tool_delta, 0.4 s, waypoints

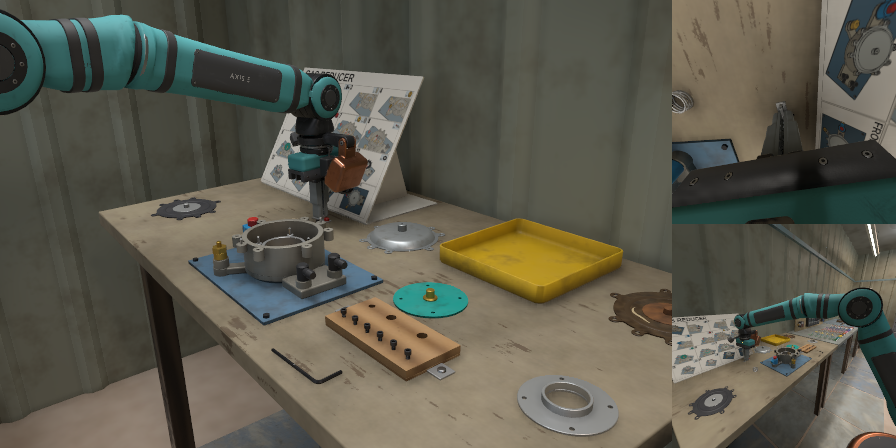R -48 363 1095, 0 100 -1, 73 0 69, 3. Base. Camera 383, -2 34 94, 100 5 0

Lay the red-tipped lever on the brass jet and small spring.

R483475474500500459502 B500500500
